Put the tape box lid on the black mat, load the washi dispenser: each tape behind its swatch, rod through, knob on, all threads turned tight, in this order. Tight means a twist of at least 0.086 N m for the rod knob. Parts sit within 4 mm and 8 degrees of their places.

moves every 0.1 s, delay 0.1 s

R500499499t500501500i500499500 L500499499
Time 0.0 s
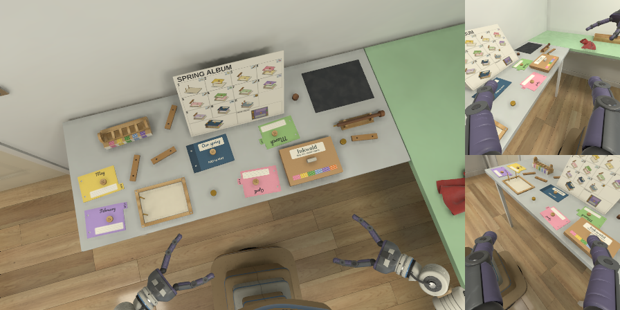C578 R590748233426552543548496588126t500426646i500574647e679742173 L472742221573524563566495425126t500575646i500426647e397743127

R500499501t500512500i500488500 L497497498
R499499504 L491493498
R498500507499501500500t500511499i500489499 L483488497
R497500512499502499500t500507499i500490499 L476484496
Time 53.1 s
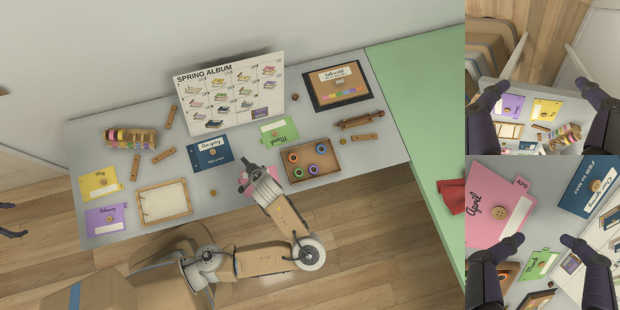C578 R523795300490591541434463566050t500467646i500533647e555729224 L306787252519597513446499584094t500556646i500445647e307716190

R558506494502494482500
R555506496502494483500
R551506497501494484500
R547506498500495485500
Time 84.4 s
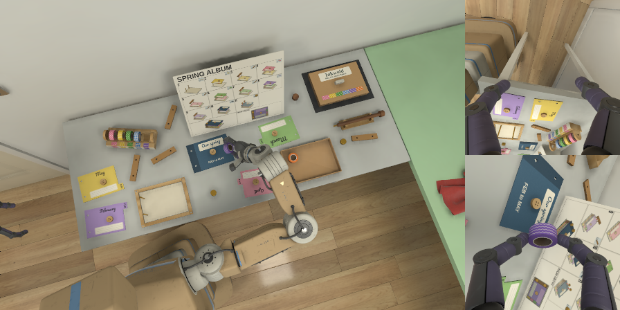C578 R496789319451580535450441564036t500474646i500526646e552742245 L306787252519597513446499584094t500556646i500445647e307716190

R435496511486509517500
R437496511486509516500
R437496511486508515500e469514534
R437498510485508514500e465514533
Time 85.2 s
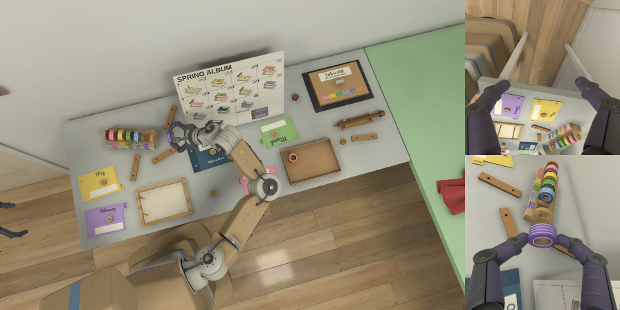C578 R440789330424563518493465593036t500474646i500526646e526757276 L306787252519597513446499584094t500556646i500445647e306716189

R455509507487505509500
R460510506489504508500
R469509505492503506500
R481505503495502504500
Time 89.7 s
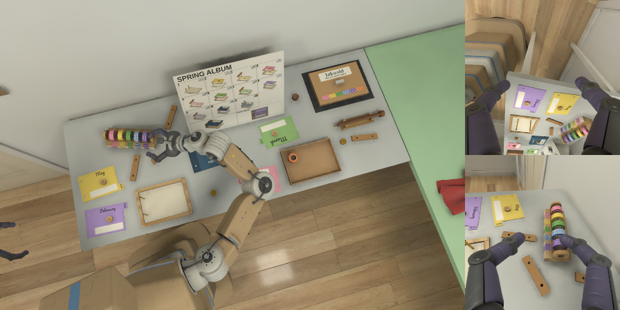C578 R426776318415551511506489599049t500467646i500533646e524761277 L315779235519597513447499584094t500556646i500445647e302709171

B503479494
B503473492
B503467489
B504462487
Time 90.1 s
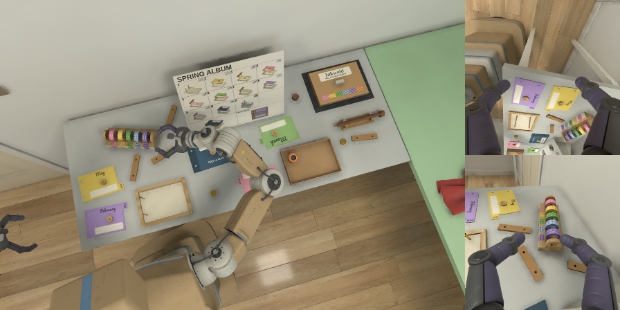C578 R436776323415551512508489599049t500467646i500533646e533761280 L323779242519597512448499585094t500556646i500445647e309709178

B505457486
B505451484
B505448482
B506443481
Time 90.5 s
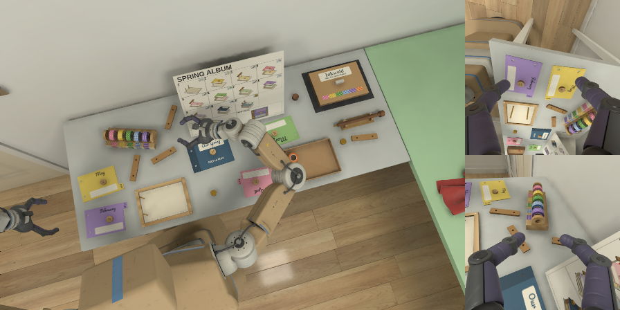C578 R458777332416551516512489599049t500467646i500533646e553761285 L342779256520597512452499588094t500556646i500445647e325709193

B506440480
B506437479
B506433478
B507430477
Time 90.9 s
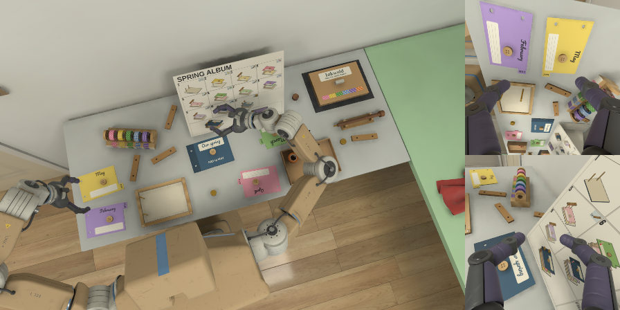C578 R490777344417551521518489598049t500467646i500533646e582761291 L370779275520597510457499590094t500556646i500445647e348709213

B507430477
B507428476
B506429476
B507427476
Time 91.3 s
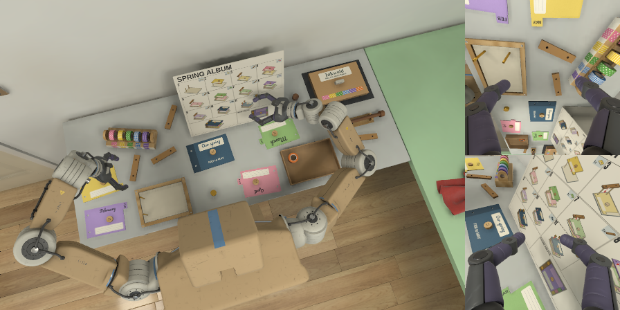C578 R528777355418551527525489596049t500467646i500533646e616761296 L404779295521597509464499593094t500556646i500445647e378709234

B507428476
B507427476
B507430477
B506433478
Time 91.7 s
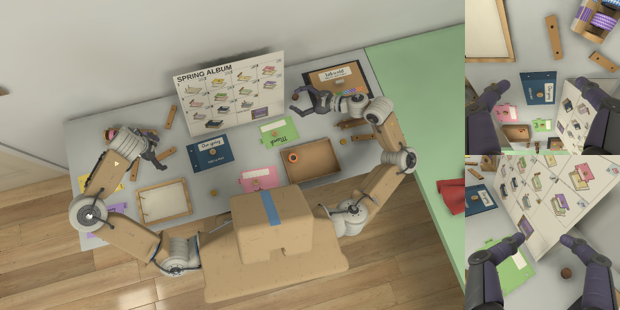C578 R569777364421551533532489594049t500467646i500533646e652761298 L440779313522597507471499596094t500556646i500445647e410709255

L498499498 B506435478
B506438479
B506441480
B505444482
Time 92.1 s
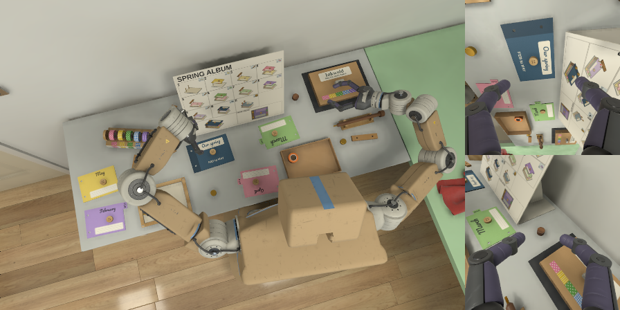C578 R606777369423551538538489592049t500467646i500533646e684761298 L474778327522597506477499597094t500556646i500445647e439709271

B505448483
B505453485
B505458486
B504465488
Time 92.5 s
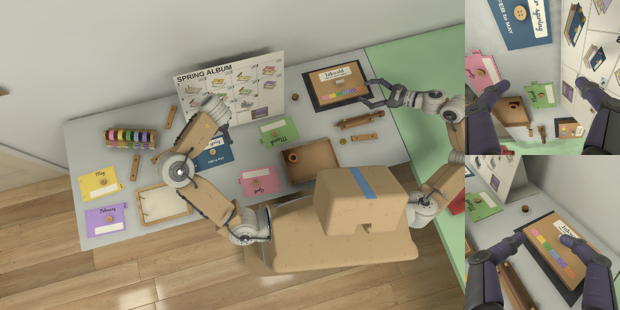C578 R635777371425551542543489590049t500467646i500533646e710761297 L501778337522597505482499598094t500556646i500445647e464709282

B503470490
B502475492
B502480494
B502487496
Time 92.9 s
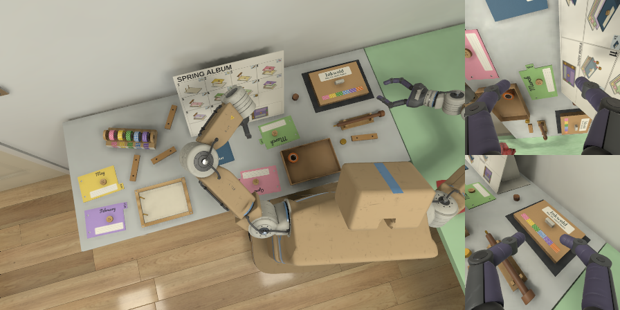C578 R653776372426551545546489588049t500467646i500533646e725761295 L518779342522597504485499599094t500556646i500445647e479709288

B501494498
hold
hold
hold
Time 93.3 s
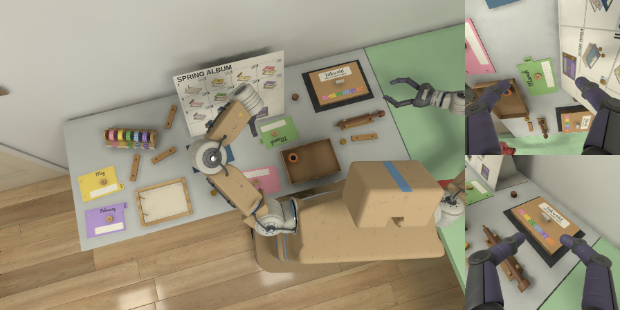C578 R657777372427551545547489588049t500467646i500533646e729761295 L522779343522597504486499599094t500556646i500445647e483709290

hold
hold
hold
hold
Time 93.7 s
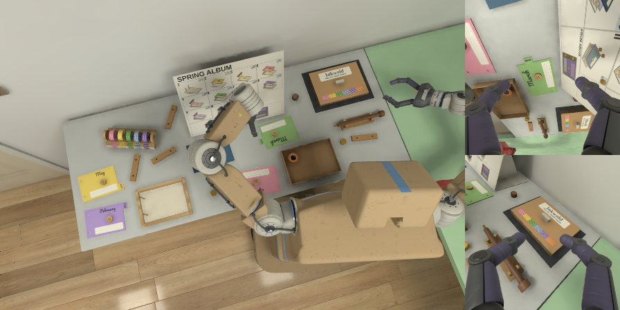C578 R657777372427551545547489588049t500467646i500533646e729761295 L522779343523597504486499599094t500556646i500445647e483709290

R499498496499496500500t500504500i500490500 L504497494501497500500t500488500i500512500
R499500494499491500500 L510494488501494501500
R497506491498484500500t500504500i500496500 L517492481501490502500i500512500e499492490
R496512487496477501500t500504500i500496500 L524490477502486502500t500495500i500512500e501489488
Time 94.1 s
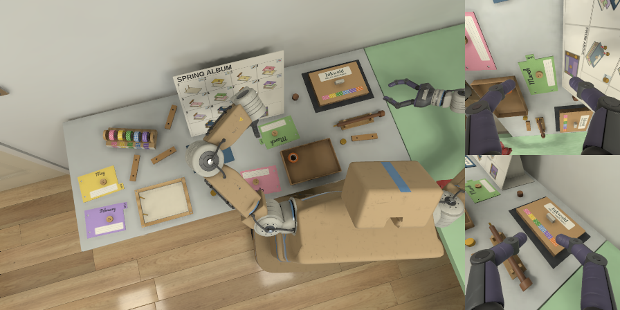C578 R657777371423552537538490592038t500470646i500525646e728760296 L525777340521598506480498598074t500545646i500454647e482709288

R496517486496476502500t500504500e483484523 L529492480503482501500i500512500e504491494
R496520487496477502500t500504500e481477524 L532495486504478501500t500496500i500512500
R496519489497480502500t500501500i500498500e477478524 L535501496505473501500t500493500i500505500
R497516491498485501500t500505499i500491498e476483522 L537506507507468500500t500489500i500505500
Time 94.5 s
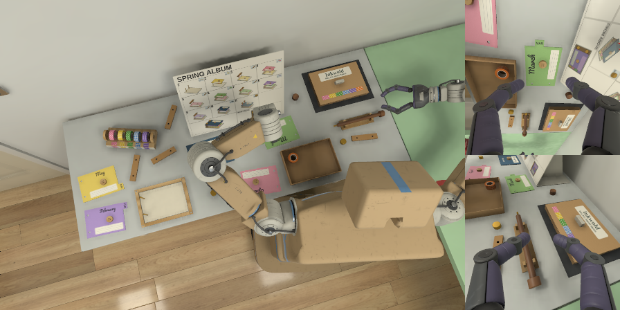C578 R655785365414550505504497600032t500475646i500523646e722754305 L538775333515597518452491587057t500541646i500467647e484704285

R498515492499488501500t500501500i500497500e478486519 L540511517509464498500t500499500i500502500
R498513493499490501500t500506499i500492498e478487517 L542515524511462496500t500497499i500510498
R497513494499491501500t500499501i500505501e478489515 L542518530513461495500t500495500i500502500
R498512494499493501500 L540519533514462493500t500493499i500505499
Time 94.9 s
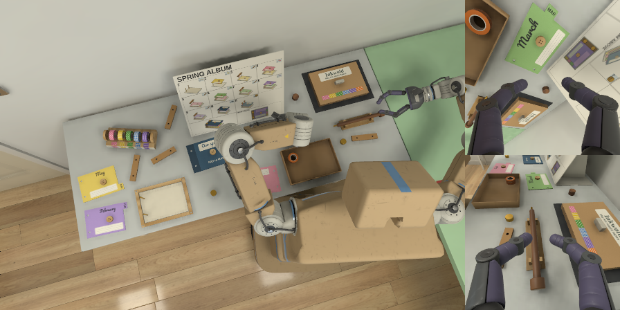C578 R654792362413548489487499599022t500479645i500517645e714748313 L555781342502593536414484548045t500535646i500473646e502699296

R498513494499494501500 L535521539515464492500t500496500i500498501
R498513494499494501500 L527522543514469492500
R497510495499495500500 L518523544512476493500
R497507496500496500500 L510522543511482494500
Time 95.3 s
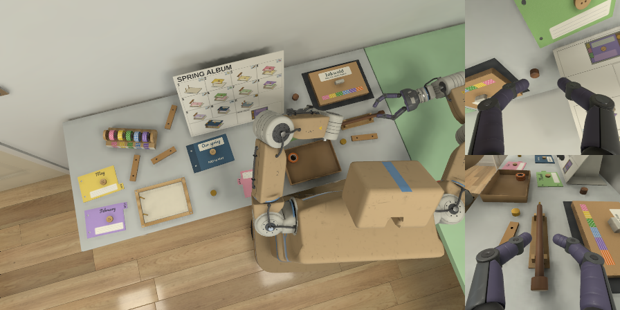C578 R654798360413546479477500597030t500476646i500523646e707746317 L570791359490585551401490498040t500530646i500473647e529705308

L505519540509486495500i500499500e524526513
L502517538507489496500e518527512
L500512529506492497500
L498508520504495498500
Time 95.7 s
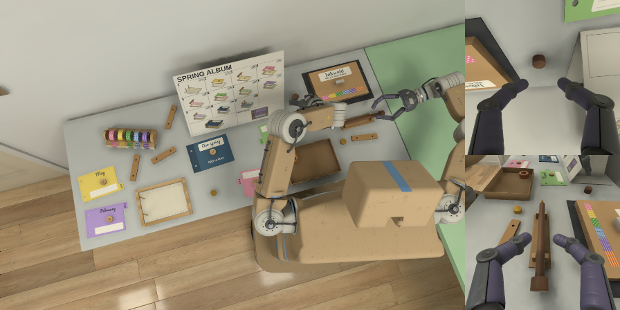C578 R654800360414545477474500597030t500476646i500523646e704746319 L574800376485580558403498478041t500530646i500472647e541717314

L497503510
hold
hold
L498499499501500500500
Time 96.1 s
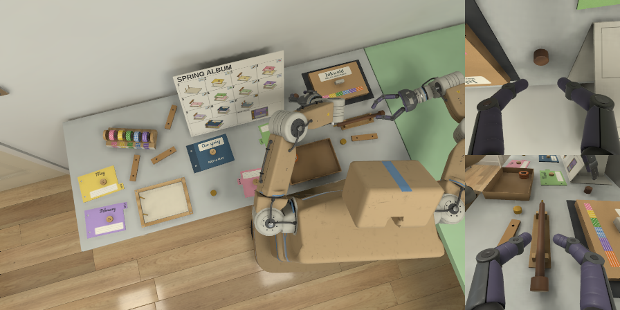C578 R654800360414545477474500597030t500476646i500523646e704746319 L574801380484579559403499475041t500530646i500472647e543721315

hold
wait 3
R498499497
R498499496
hold
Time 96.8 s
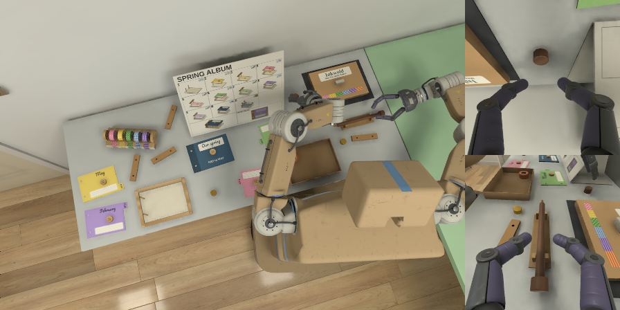C578 R654800360414545477474500597030t500476646i500523646e705746319 L574801381484579560403499475041t500530646i500472647e543721316

hold
hold
R496503497 L499505500
R494509496 L500512501
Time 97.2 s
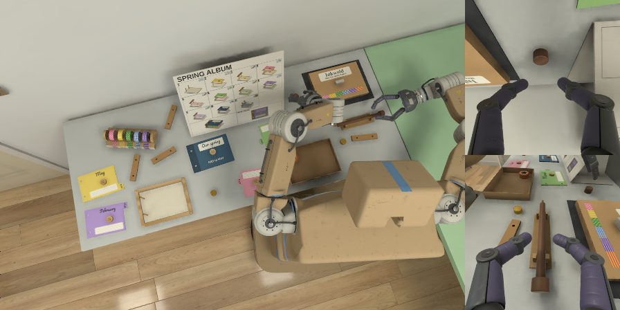C578 R653800359414545477474500597030t500476646i500523646e705746318 L574801381484579560403499475041t500530646i500472647e543721316

R492515496 L499518502
R490518496 L499522503
R490516495500500500500 L499521504e499524507
R492513495t500505500i500496500 L498517503t500495500i500506500
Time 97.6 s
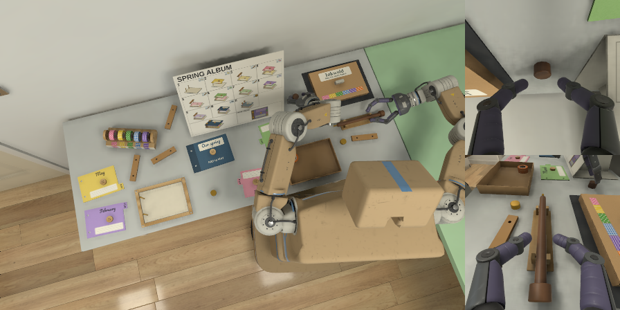C578 R650807359414545477474500597030t500476646i500523646e704751319 L574810382484579559403499475041t500530646i500472647e544727317

R494509496 L497511501t500498500i500504499
R496504497t500505500i500495500 L499505500t500489497i500517495
Rt500505500i500495500 L499502499t500496500i500505500
Rt500505500i500496500 L499500499t500497501i500503501
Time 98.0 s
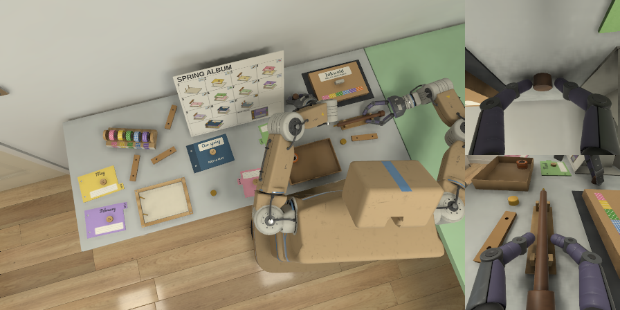C578 R648811358414545477474500597021t500482646i500519646e704755319 L574815383484579559403499475025t500523645i500481645e544733319

Rt500505500i500495500 Lt500498500i500503500
Rt500505500i500495500 Lt500487495i500520492
Rt500500499i500495500 Lt500478490i500533483
Rt500506497i500493497 L499498499t500484493i500525488
